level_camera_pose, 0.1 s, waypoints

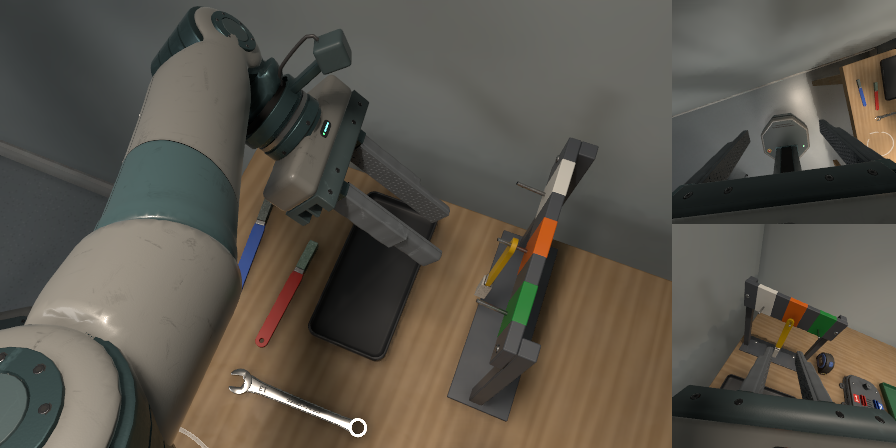R 75 543 244, 74 60 -31, -25 -19 -95, 42. L -465 321 534, 0 100 0, 84 0 -54, 128. Camera 732, -3 91 42, 100 3 0
R519636311574560469475481405042 L384580383500600500584500446128

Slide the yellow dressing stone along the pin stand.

R526642310577555468461500408042
